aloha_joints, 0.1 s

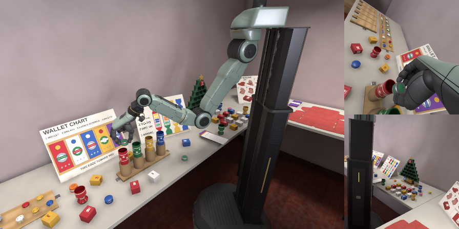R joints -20 27 97 -12 -89 6, 693 187 218, 1 -10 -99, 99 14 -1, 30, tips 19 30 148, 31 78 150, 8 80 150, -14 52 68. Torso joints 699. Base. Camera 420 973 727, 2 -91 -42, -100 -2 -2
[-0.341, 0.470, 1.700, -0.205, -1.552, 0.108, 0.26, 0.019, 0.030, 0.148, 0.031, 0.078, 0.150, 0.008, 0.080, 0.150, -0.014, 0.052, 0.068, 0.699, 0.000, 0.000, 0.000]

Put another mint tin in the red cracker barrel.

[-0.350, 0.477, 1.641, -0.194, -1.488, 0.110, 0.13, 0.020, 0.038, 0.147, 0.030, 0.072, 0.149, 0.008, 0.076, 0.148, -0.014, 0.051, 0.068, 0.699, 0.000, 0.000, 0.000]
